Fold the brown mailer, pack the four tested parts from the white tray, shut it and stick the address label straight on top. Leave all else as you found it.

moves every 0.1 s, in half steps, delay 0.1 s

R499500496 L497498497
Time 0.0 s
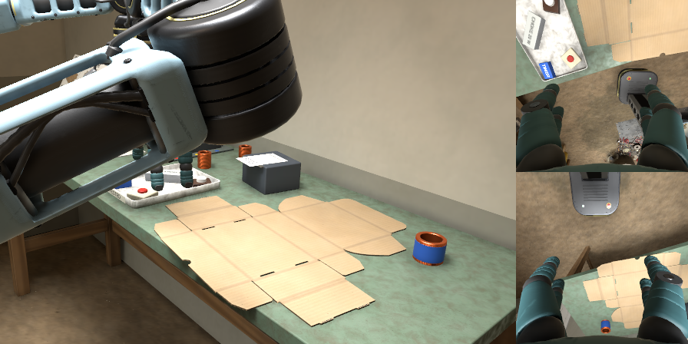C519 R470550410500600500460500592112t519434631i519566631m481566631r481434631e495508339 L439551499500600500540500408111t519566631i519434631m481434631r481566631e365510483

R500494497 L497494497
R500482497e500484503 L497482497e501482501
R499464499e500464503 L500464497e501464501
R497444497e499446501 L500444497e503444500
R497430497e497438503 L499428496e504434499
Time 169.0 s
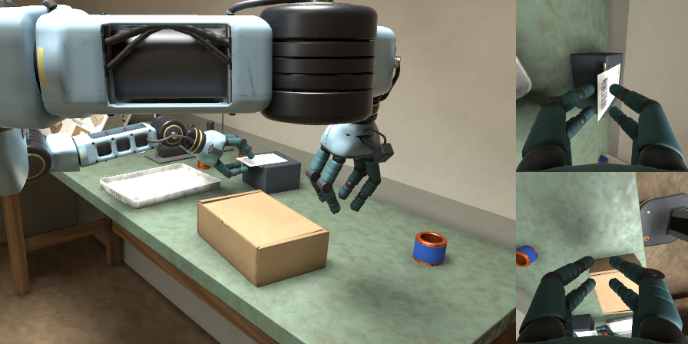C519 R536568430495599513407500463020t519482631i519518631m481518631r481482631e512508351 L495591551578542546536409522017t519516631i519483631m481482631r481517631e387572484

Lt500495500i500505500m500504500r500495500
Lt500495500i500505500m500504500
Lt500495500i500505500m500504500r500496500
Lt500495500i500505500m500504500r500495500
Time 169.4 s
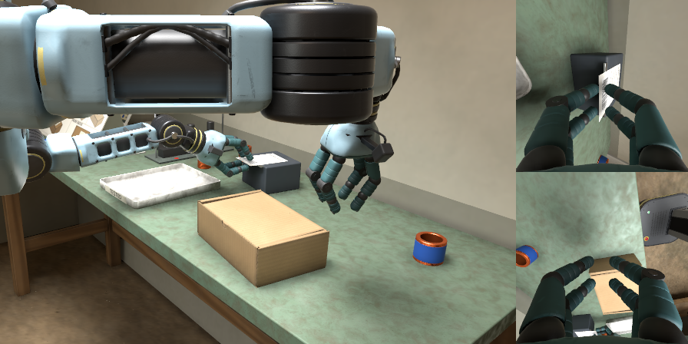C519 R536568430495599513407500463020t519482631i519518631m481518631r481482631e512508351 L495591551578542546536409522005t519510631i519489631m481486631r481512631e387572484

Lt500495500i500505500m500504500
Li500505500m500504500r500495500
L498492499t500500499m500499500r500495500
L497478498t500496498i500506497m500503499r500496498
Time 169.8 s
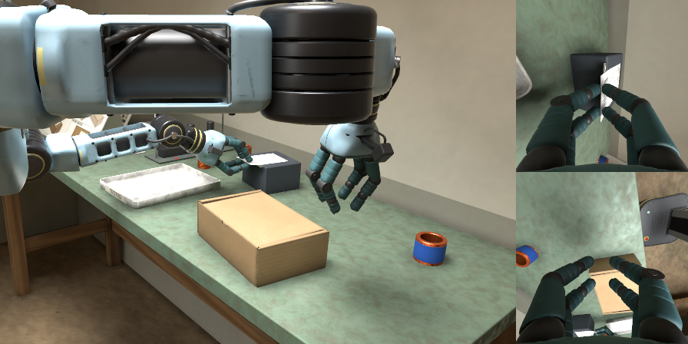C519 R536568430495599513407500463020t519482631i519518631m481518631r481482631e512508351 L495591551578542547536409522000t519507632i519492632m481491631r481508631e387572484

L493460496t500490495i500514493m500511495r500489494
L488442493t500485492i500522487m500519490r500483489
L481422488499500502500t500485492i500522486m500520489r500482489
L478402486497500505500i500522487m500518490r500483490
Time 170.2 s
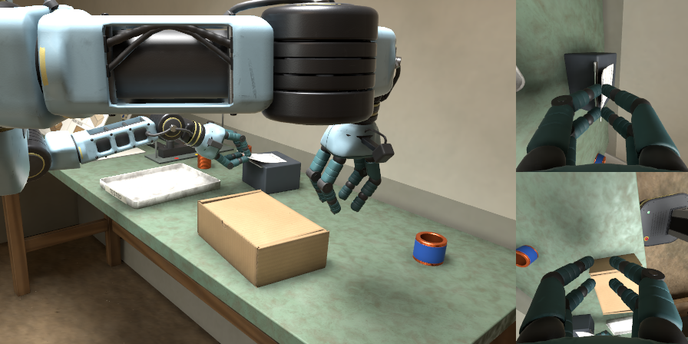C519 R536568430495599513407500463020t519482631i519518631m481518631r481482631e512508351 L494586550578542546536409522000t519505630i519494631m481493630r481504629e386572484

L476384485493500512500r500484491
L476368483487502518500
L473366472476506523500
L469380455463512526500
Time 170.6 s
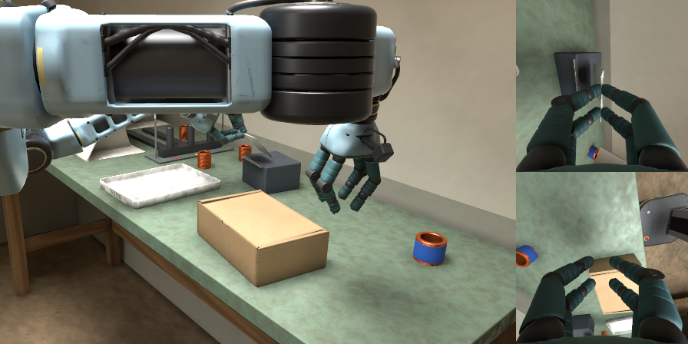C519 R536568430495599513407500463020t519482631i519518631m481518631r481482631e512508351 L491569548575549544542413525000t519505630i519494631m481493629r481504629e386569488

L467408440451518526500
L467438428440522524500
L470464423435524521500
L472484419434526520500
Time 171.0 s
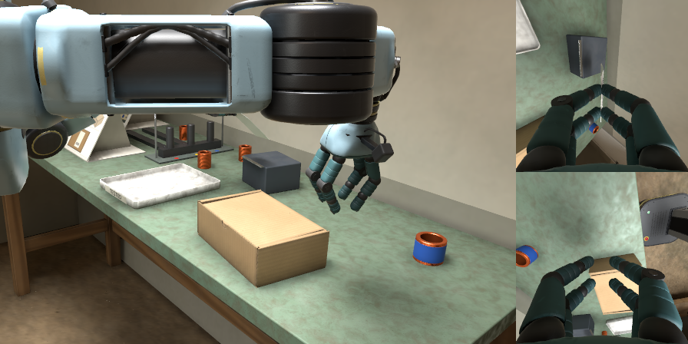C519 R536568430495599513407500463020t519482631i519518631m481518631r481482631e512508351 L486556540571566525554427541000t519505630i519494631m481493629r481504629e390563496

L475496419432528519500
L475502419432528519500
L476506417431528516500e523484509
L477508415431526516500e506482513
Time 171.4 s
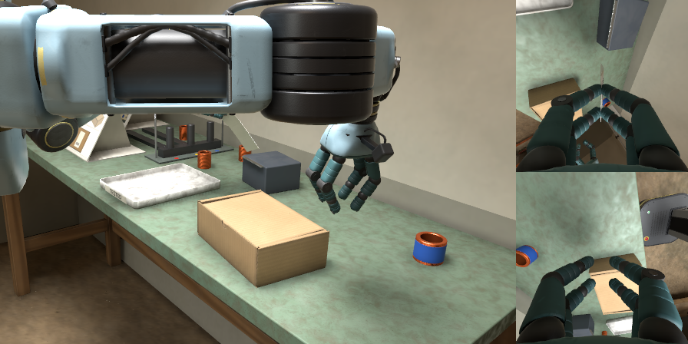C519 R536568430495599513407500463020t519482631i519518631m481518631r481482631e512508351 L482556527565576491567450555000t519505630i519494631m481493629r481504629e395560498

L478512406434524516500e487484518
L484516393438522513500e471490517
L492522380454516509500e464504506
L504526371476508501500
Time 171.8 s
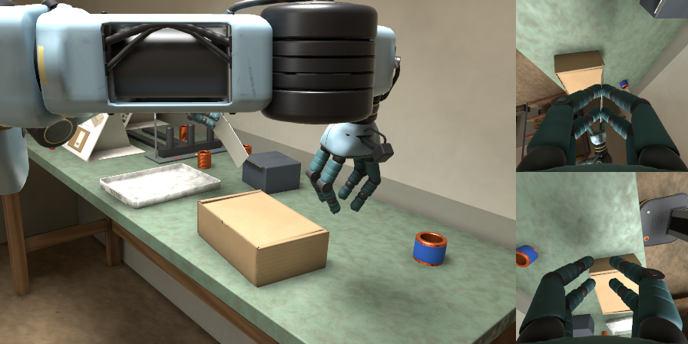C519 R536568430495599513407500463020t519482631i519518631m481518631r481482631e512508351 L479557513556572459576474559000t519505630i519494631m481493629r481504629e394558500

L518528372501498494500
L529528377525488487500
L537526387544480482500
L541524396555476480500
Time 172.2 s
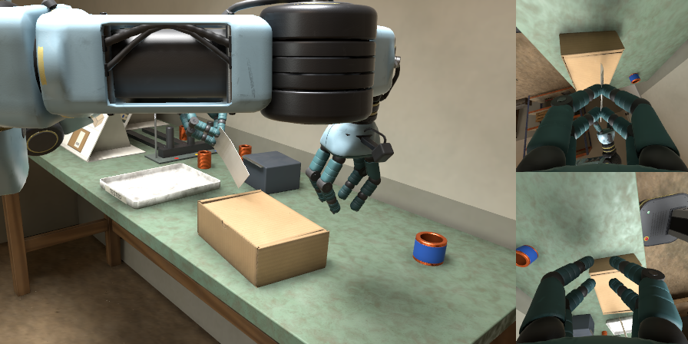C519 R536568430495599513407500463020t519482631i519518631m481518631r481482631e512508351 L482562494558571461575472560000t519505630i519494631m481493629r481504629e388562498

R498500499 L540522405560476476500e494530461
L541520410562476475500
L538516420557478476500
L531512435548480480500
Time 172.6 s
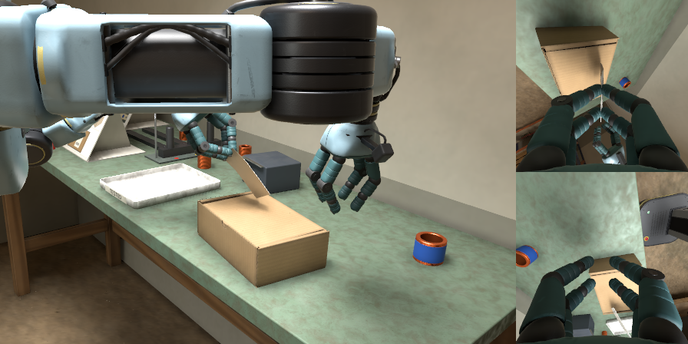C519 R536568430495599513407500463020t519482631i519518631m481518631r481482631e512508351 L489566481569572491564446555000t519505630i519494631m481493629r481504629e386566492

L524506446538484484500t499487494i500522487m500518490r500485492e519498500
L526498443531490484500e533452558
L523502448527492486500e551374626
L520506449523492489500e580312648
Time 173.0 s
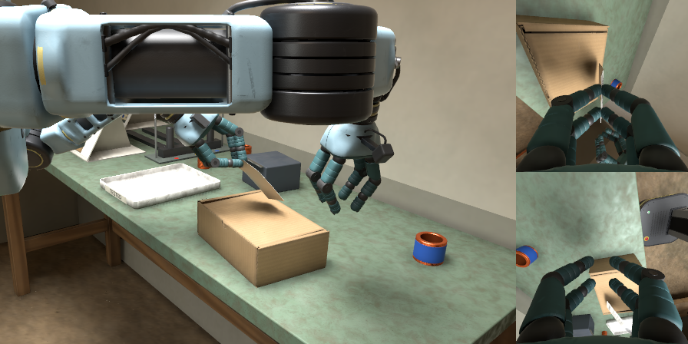C519 R536568430495599513407500463020t519482631i519518631m481518631r481482631e512508351 L494567472575565512554430547000t519505630i519494631m481493629r481504629e389567491

L511518471523490493500e597270633
L506522483519488495500e613264584
L503522499522484495500e615276538
L506516501524484496500e614318495
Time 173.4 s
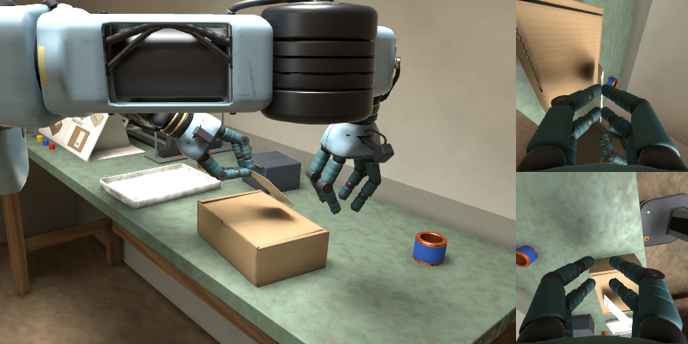C519 R536568430495599513407500463020t519482631i519518631m481518631r481482631e512508351 L497569464578559522548422540000t518505630i519494631m481493629r481504629e403539510

L512516491529484495500e618366458
L522520471541480490500e640414410
L527518456545480488500
L522510460535484489500e602480408
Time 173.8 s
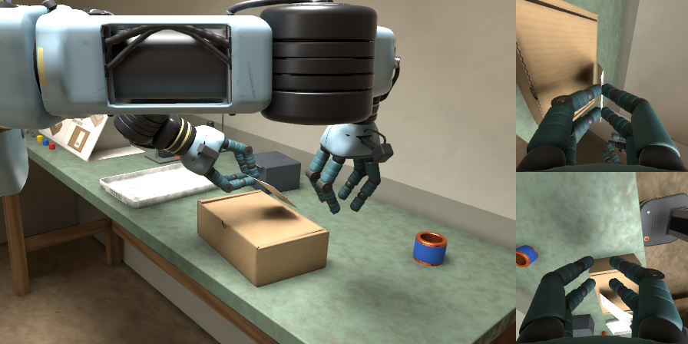C519 R536568430495599513407500463020t519482631i519518631m481518631r481482631e512509351 L499572463577551538541414531000t518505630i519494631m481493629r481504629e421516507

L511504471521492492500
L501500487509496496500
hold
hold
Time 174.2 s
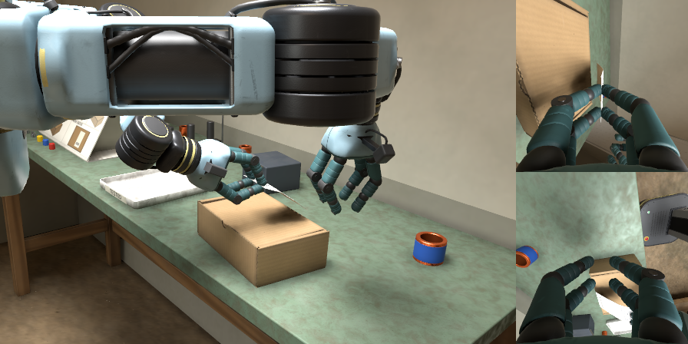C519 R536568430495599513407500463020t519482631i519518631m481518631r481482631e512508351 L502572459577542548536409522000t518505630i519494631m481493629r481504629e434513496

hold
hold
L498498499
R497498501
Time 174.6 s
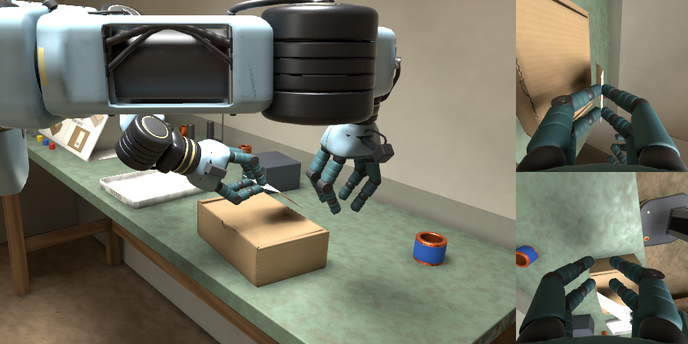C519 R536568430495599513407500463020t519482631i519518631m481518631r481482631e512508351 L502572459577542548536409522000t518505630i519494631m481493629r481504629e434514495

R496498502 L496500500
hold
L497500501
hold
hold
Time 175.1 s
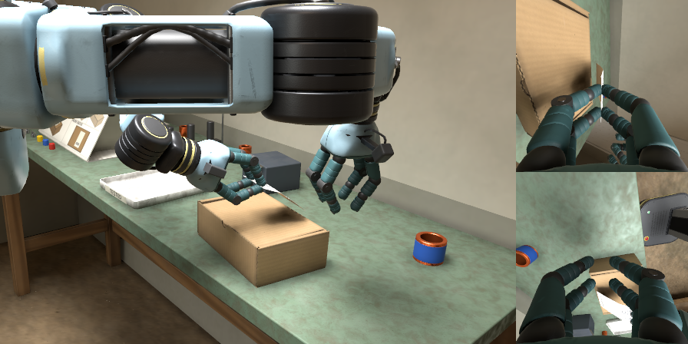C519 R536568430495599513407500463020t519482631i519518631m481518631r481482631e512508351 L502572459577542548536409522000t518505630i519494631m481493629r481504629e434514495

R486510531498494499500t500505500i500496500m500495500r500505500 L497506501
R474520561497488498500 L496514500t500487493i500523486e502502497
R463530590497484498500t500505500i500496500m500495500r500505500 L496520500e507498493
R460534602495482497500t500505500i500496500m500495500r500505500 L496524500e509500489
R457536607495482497500t500505500i500496500m500495500r500505500 L496526500e510502487
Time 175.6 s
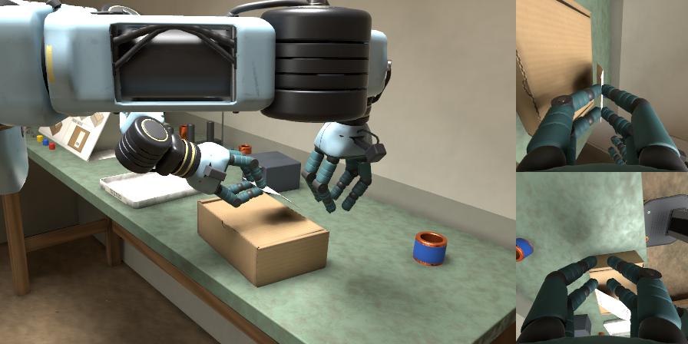C519 R533570437495599511409500459012t519486631i519514631m481514631r481487631e512509358 L502574459577542548536409522000t519505630i519494631m481493629r481504629e435514495

R458534606495482497500t500505500i500496500m500495500r500505500 L494522499e509498489
R458534599498484496500t500506500i500496500m500495500r500505500 L492522497499500502500
R460534588499488497500t500505500i500496500m500495500r500505500 L491520495498500503500
R462534573499492497500i500496500m500496500 L491518495497500505500
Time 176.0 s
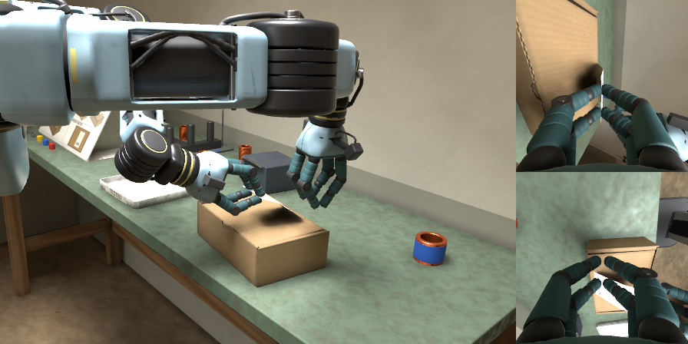C519 R528576453495600508413499450001t519493631i519510631m481508631r481492631e508512375 L501578459577542548536409522000t519505630i519494631m481493629r481504629e436514493

R464534558i500496500 L490518494497500505500
R466534547t500503499i500498499m500497499r500504498 L490520494495500509500
R468534541t500504498i500495498m500494497r500507497 L488524493493500512500t500487494r499486493
R469532539 L490524494491500515500
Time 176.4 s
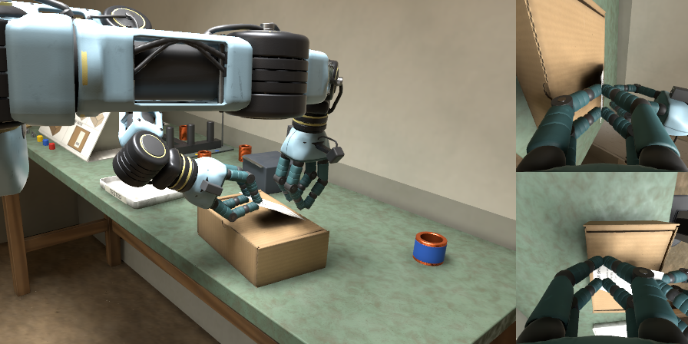C519 R523581463495600507415499447000t519495632i519508631m481507632r481493632e502516386 L500581458576545547538411524000t519505630i519494631m481493629r481504629e436515492

R469532535t500504498m500494497 L491522495491500515500
R477530526 L495514497493500512500
R486526515
R492524505
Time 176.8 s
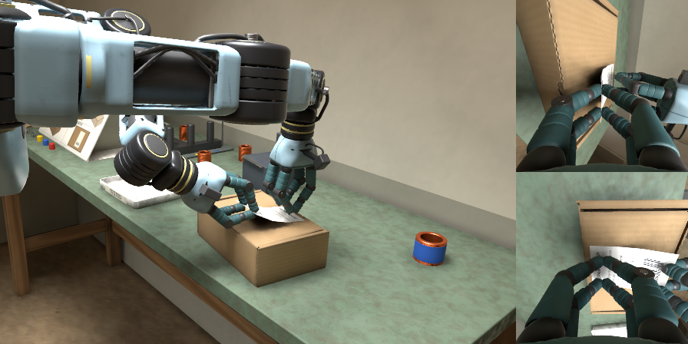C519 R518586469495600507415500447000t519496631i519508631m481506631r481494632e497519392 L499585457572553545545415528000t519505630i519494631m481494629r481505630e436516493

R497520501
R498514496i500495498
R498512496t500506497i500491496m500490496r500510495
Rt500511495i500483492m500483491r500518491
